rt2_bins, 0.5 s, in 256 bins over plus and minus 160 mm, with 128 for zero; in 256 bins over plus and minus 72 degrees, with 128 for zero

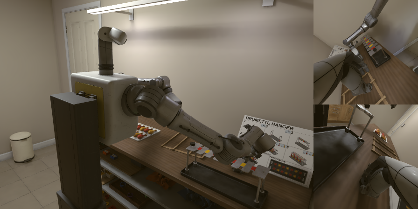R 617 -451 16, 0 0 -100, 0 100 0, 21, tips 15 32 134, 25 69 135, 7 68 135, -11 44 66. L 530 -33 270, -1 0 -100, -1 100 0, 35, tips 14 -25 134, 26 -76 136, 6 -77 135, -11 -44 71. Base. Camera -482 -765 691, 73 63 -27, 66 -75 2

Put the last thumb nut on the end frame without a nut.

0 115 114 187 128 130 114 242 128 128 128 128 128 128 128 128 128 128 129 125 128 128 128 128 128 128 168 128 128 128 128 128 128 128 128 128 128 128 128 128 128 128
